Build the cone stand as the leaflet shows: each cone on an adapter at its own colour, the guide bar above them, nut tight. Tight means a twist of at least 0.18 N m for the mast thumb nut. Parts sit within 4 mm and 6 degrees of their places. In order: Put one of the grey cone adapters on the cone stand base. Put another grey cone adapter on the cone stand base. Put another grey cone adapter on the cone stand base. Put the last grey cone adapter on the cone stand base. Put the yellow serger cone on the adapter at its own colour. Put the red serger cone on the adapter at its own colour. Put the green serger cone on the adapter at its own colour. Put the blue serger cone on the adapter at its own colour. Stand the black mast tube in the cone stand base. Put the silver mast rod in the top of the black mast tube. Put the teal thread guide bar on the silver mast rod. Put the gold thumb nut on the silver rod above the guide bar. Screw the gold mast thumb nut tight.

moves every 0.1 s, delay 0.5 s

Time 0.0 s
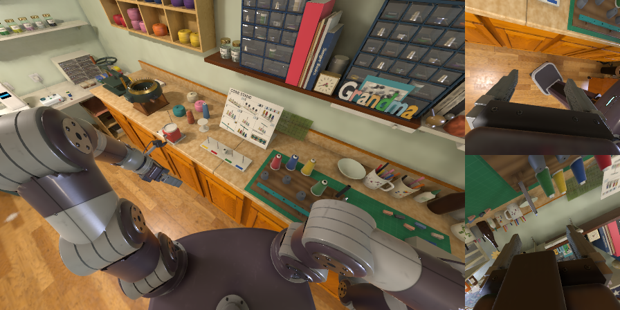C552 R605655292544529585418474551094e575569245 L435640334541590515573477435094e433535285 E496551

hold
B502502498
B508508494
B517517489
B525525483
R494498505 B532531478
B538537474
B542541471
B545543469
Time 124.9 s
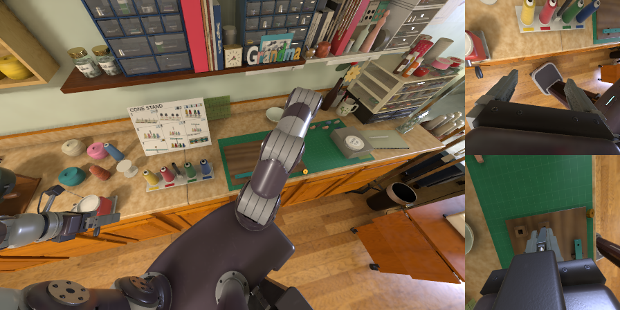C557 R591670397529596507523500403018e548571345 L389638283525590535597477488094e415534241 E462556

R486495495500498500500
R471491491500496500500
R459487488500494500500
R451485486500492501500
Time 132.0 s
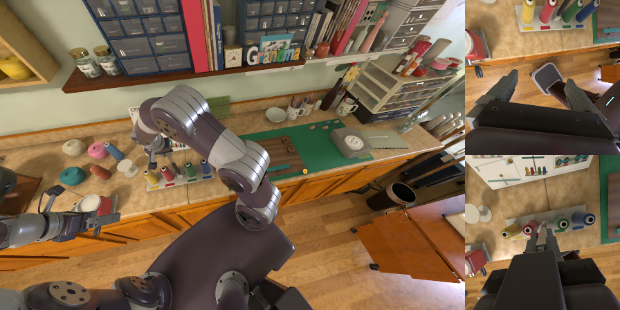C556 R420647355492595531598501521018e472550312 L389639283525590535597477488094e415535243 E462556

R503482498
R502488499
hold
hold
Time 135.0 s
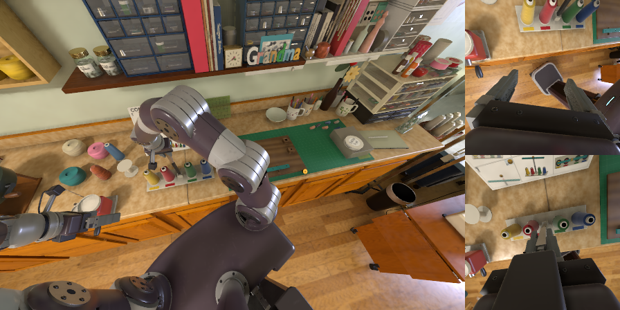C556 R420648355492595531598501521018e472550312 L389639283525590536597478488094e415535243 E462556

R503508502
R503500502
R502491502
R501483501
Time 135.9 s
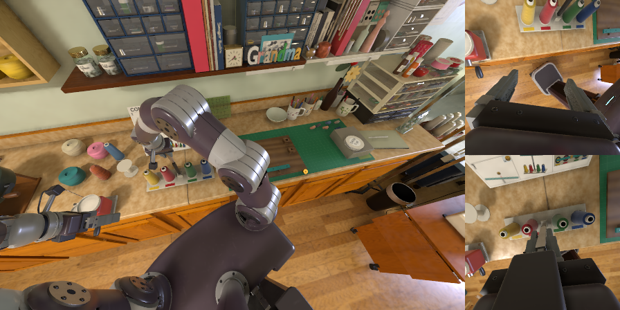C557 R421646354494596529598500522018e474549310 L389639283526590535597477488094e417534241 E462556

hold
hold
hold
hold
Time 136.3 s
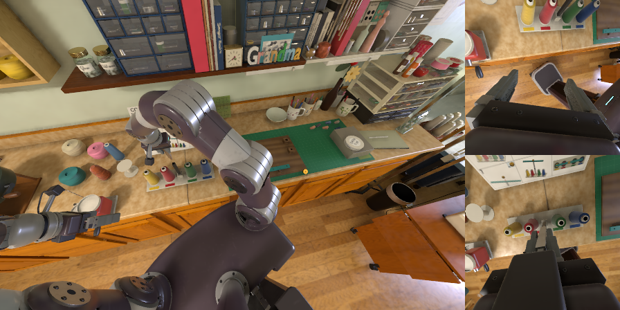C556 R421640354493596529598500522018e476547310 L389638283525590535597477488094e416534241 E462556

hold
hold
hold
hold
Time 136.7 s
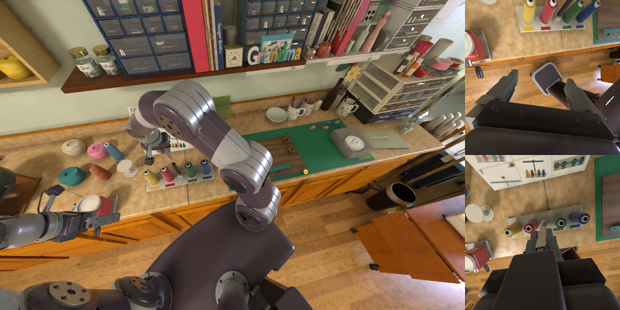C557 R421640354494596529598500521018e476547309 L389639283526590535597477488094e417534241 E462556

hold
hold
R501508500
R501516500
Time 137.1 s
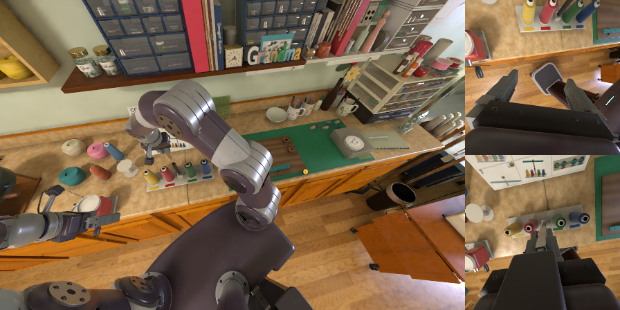C556 R421640354494596529598500521018e476547309 L389639283526590535597477488094e416534241 E462556

R501515500
R502511500
R502508500
R502505499
R501504499
R501505500
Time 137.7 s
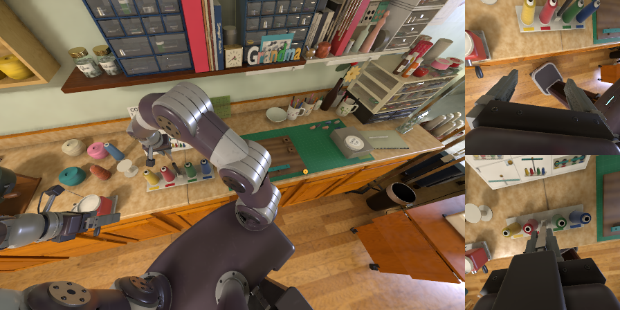C556 R421645355494596529598500521018e474549311 L389639283525590535597477488094e416534241 E462556

R502510500
R502515499
R503518499
R503521499
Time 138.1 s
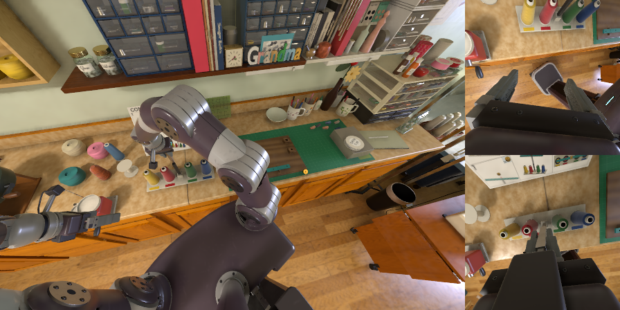C556 R421648355494596529598500521018e473550311 L389639283525590535597477488094e416534241 E462556

hold
R503519501
hold
hold
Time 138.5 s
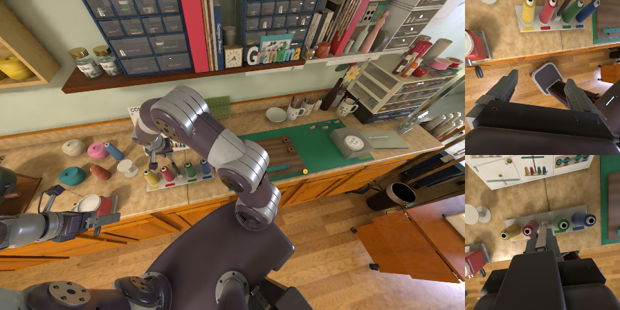C556 R420649356493595531598501521018e471551312 L389639283525590535597478488094e415535242 E462556

R503509502
R503500502
R502492502
R501483501
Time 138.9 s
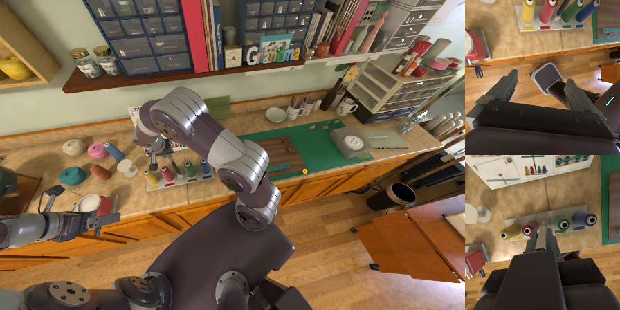C556 R420649355492595531598501521018e471551312 L389639283525590536597477488094e415535243 E462556

R502478499
R503480497
R502489498
hold
hold
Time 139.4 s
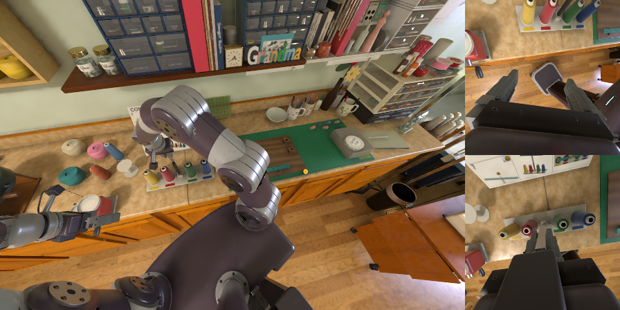C557 R421647355494596528598500522018e474549310 L389639283526590535597477488094e417534241 E462556

hold
hold
hold
R502498499
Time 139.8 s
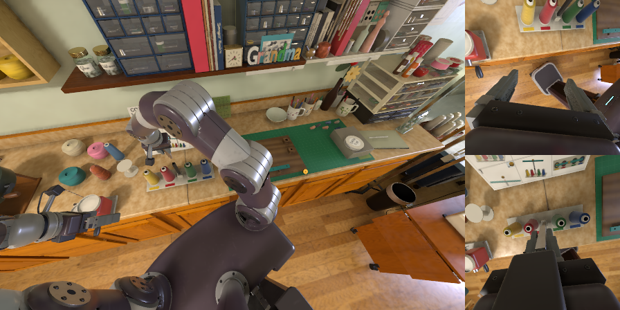C556 R421641355493596529598500522018e475547310 L389638283525590535597477488094e416534242 E462556

hold
hold
hold
hold
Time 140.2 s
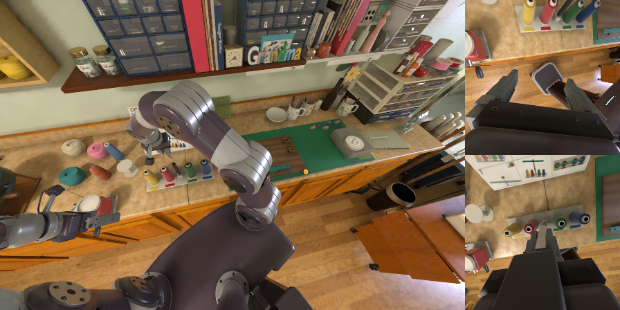C557 R421641355494596529598500521018e476547309 L389639283526590535597477488094e417534241 E462556

hold
hold
hold
R502508499
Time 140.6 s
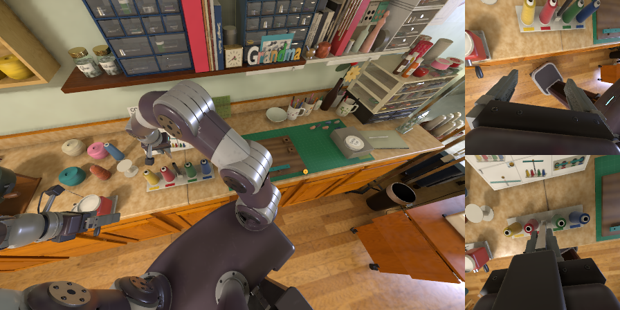C556 R421641355494596529598500521018e475547310 L389639283526590535597477488094e416534241 E462556

R502515499
R502514500
R502511499
R501507499
R501504499
R502504499
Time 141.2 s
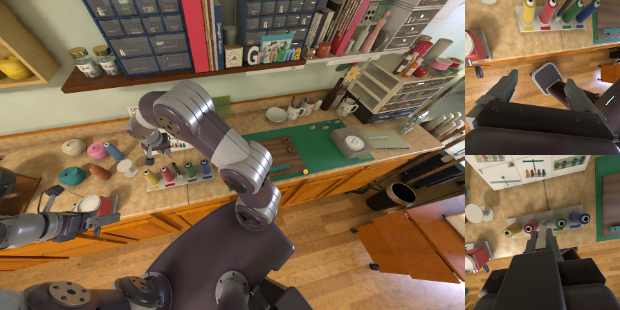C556 R421644355494596529598500521018e474548310 L389639283525590535597477488094e416534241 E462556

R502505500
R501508500
R501510500
R501509499
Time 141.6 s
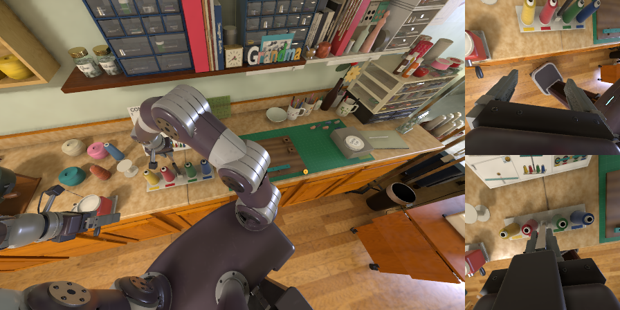C556 R421648354494596529598500521018e473550311 L389639283526590535597477488094e417534241 E462556

R501506499
R502503499
hold
hold
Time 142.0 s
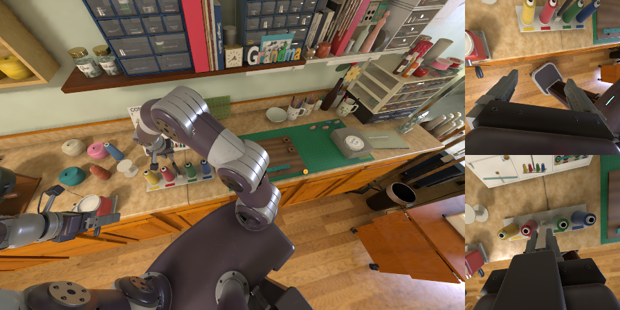C556 R421652355494596529598500521018e471552312 L389639283525590535597477488094e416534241 E462556

hold
R501499500500500500517
hold
hold
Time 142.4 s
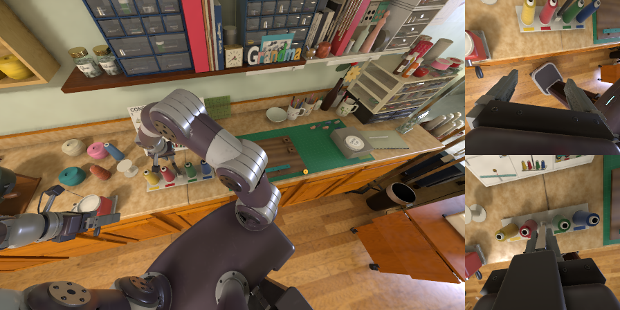C556 R422654354494596529598500521018e471553312 L389639283526590535597477488094e417534241 E462556

hold
hold
hold
hold
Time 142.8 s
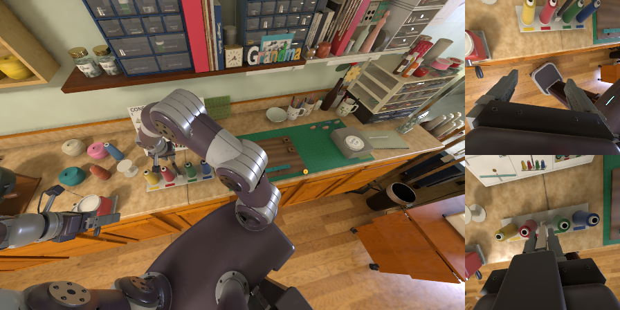C556 R422654354494596529598500521035e471553312 L389639283526590535597477488094e416534241 E462556

hold
hold
hold
hold
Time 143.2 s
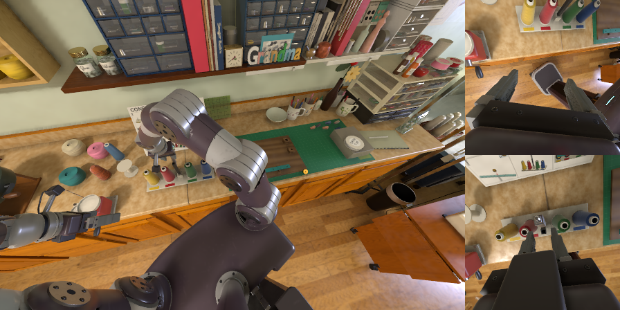C556 R422654355494596529598500521035e471553312 L389639283526590535597477488094e416534241 E462556

hold
hold
hold
hold
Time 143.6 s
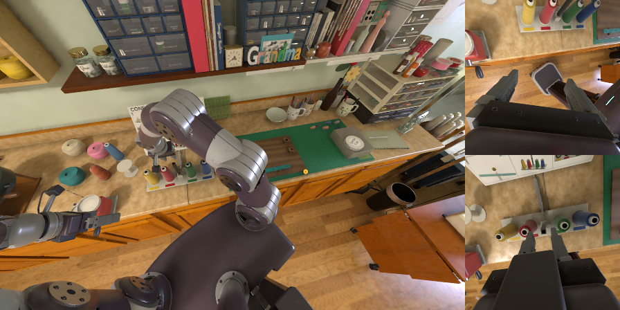C556 R422654354494596529598500521035e471553312 L389639283526590535597477488094e416534241 E462556

hold
B501502500
B505511500
B511524500
B517536500
B521545501
B524550501
B524550500
B521545500
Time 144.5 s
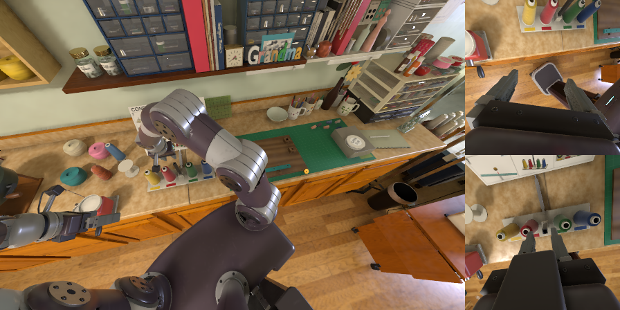C557 R420654354493596528598501522035e469553312 L388638283525590535597478488094e415534241 E462556

B516534501
B510522501
hold
hold
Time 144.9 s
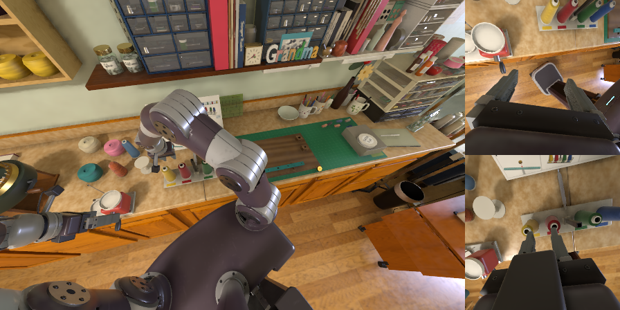C556 R422654355494596529598500522035e474553313 L389639283526590535597477488094e420535242 E462556

hold
hold
hold
hold
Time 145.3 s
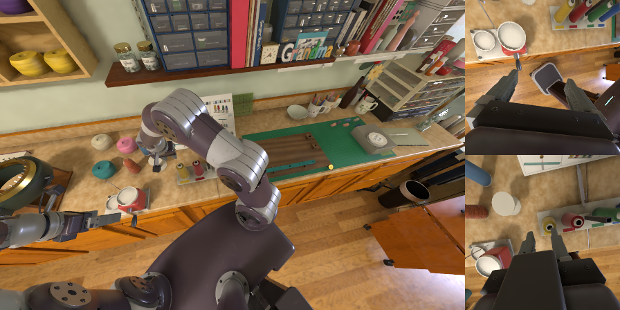C556 R423654355494596529598500521035e474553313 L391639283526590535597477488094e420534242 E462556

hold
hold
hold
hold
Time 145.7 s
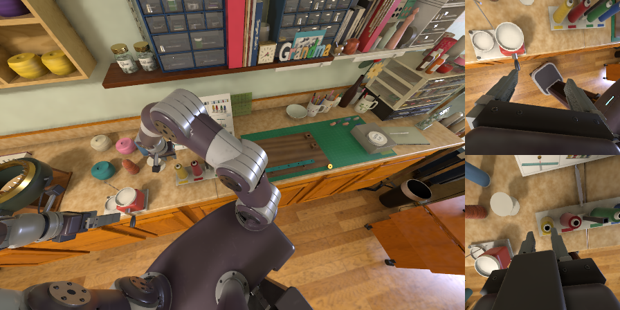C557 R421654354494596529598500521035e470553312 L389638283525590535597477488094e416534241 E462556

R507506509498500499504
R513513519496500497503
R519519527494500497500
R524523533493500497505
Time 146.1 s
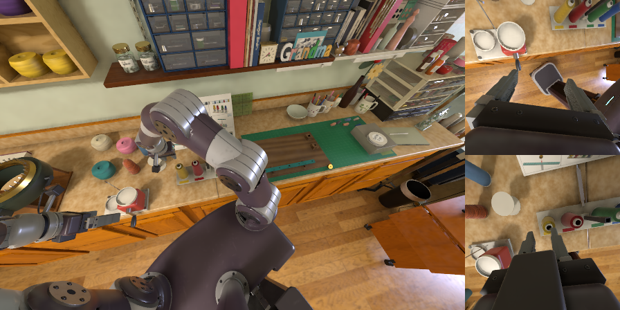C556 R422654354494596529598500521035e471553312 L389639283525590535597477488094e416534241 E462556

R526526536493500497500
R525526535493500497506
R524527534493499498500
R523529534493499498500
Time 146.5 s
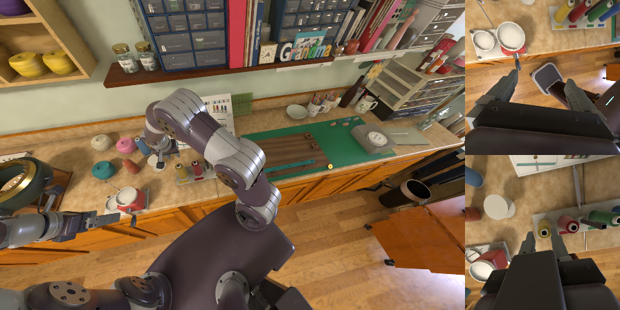C556 R427660362497597523598498522035e470557319 L389639283526590535597477488094e417535242 E462556

R523529534493499499500
R523530533492499500500
R522530532493498501500
R521529531494498501500
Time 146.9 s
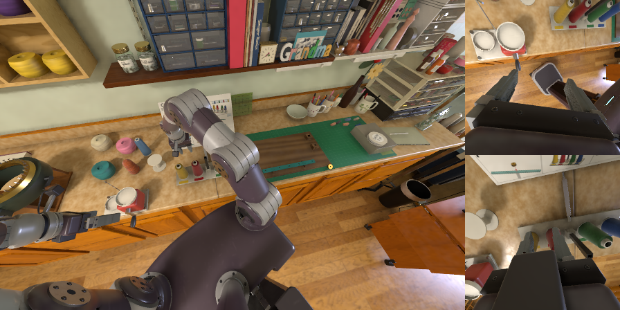C557 R437672378501599511597496523041e471567334 L389639283525590535597477488094e416534241 E462556

R517523524496499501500
R511515516497499501500
R505507508
hold
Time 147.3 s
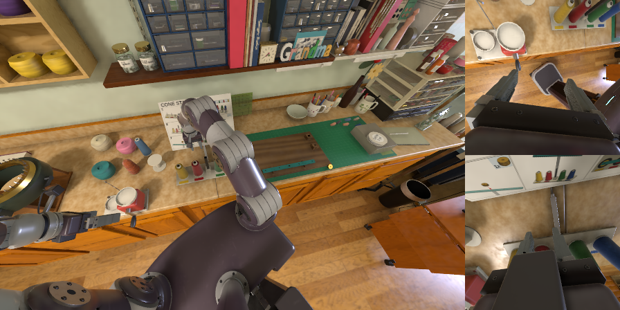C557 R447685392502600498597499525041e475584348 L389639282525590535597477488094e417534241 E462556

hold
hold
hold
hold
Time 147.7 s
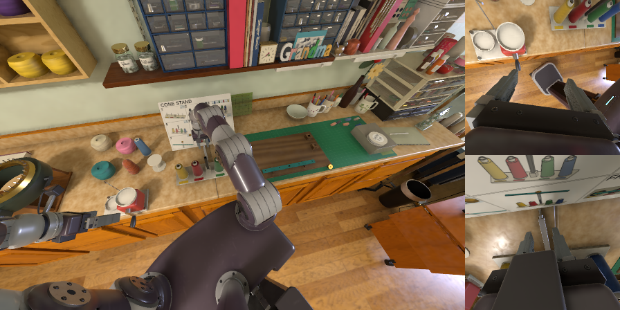C557 R452693400501600492596501527041e479596354 L389639282525590535597477488094e416534240 E462556

R501499499
R501504500500500500494
R500513501499500499500
R500517501
R500515500
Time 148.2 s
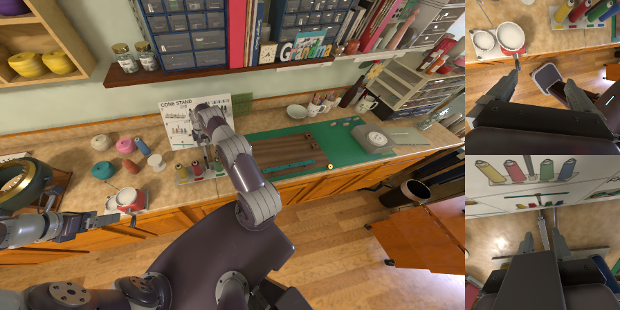C557 R452693400501600493596501527041e479596354 L389639282525590535597477488094e416534241 E462556

R501510500500499500500
R501507499
R501506499500500500503
R501506498
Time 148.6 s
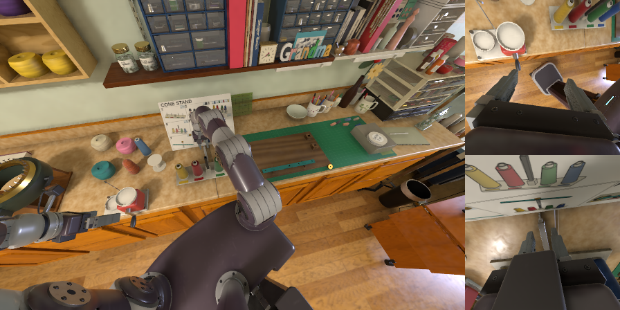C557 R452698401502600492596500527035e478601355 L389639282525590535597477488094e416534241 E462556

R500504499500500501495
hold
hold
hold
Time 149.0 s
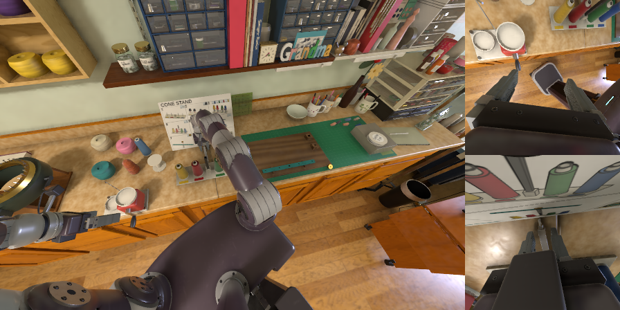C557 R452702401502600491596500527038e478606356 L389639282525590535597477488094e416534241 E462556

R501499499500500500468
hold
hold
R501499499
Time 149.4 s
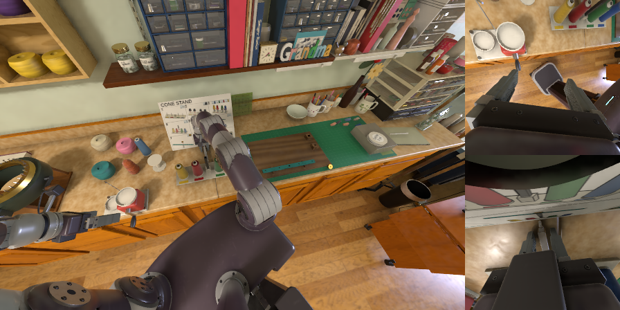C557 R452704401502600491596501527033e478607356 L389639282525590535597477488094e416534241 E462556

R501499499501500500500
hold
hold
R501492497
R502485495
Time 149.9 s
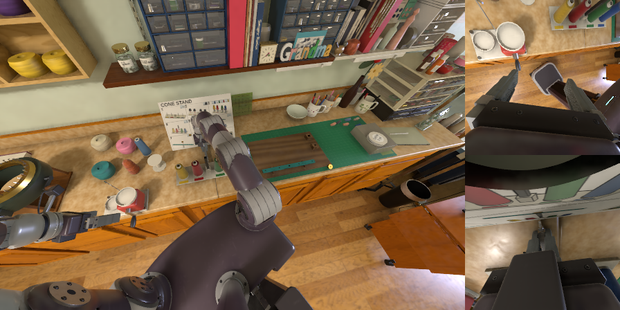C557 R452704401502600491596501527013e478607356 L389639282525590535597477488094e416534241 E462556

R501481496502500500500
R501480497503500501500
R500472501508500502500
R500466503512500503500
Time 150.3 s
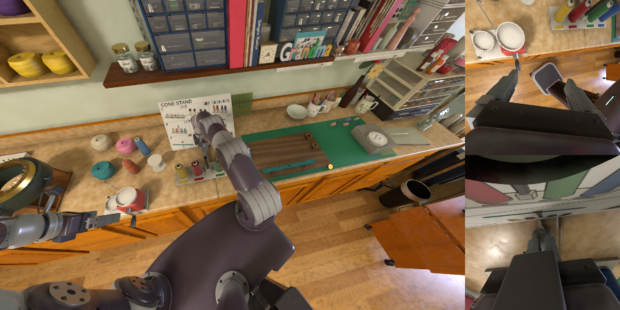C557 R452703401502600491596501527013e478607356 L389639282525590535597477488094e416534241 E462556

R500466502512500504500
R500473501509500503500
R500485501505500501500
hold
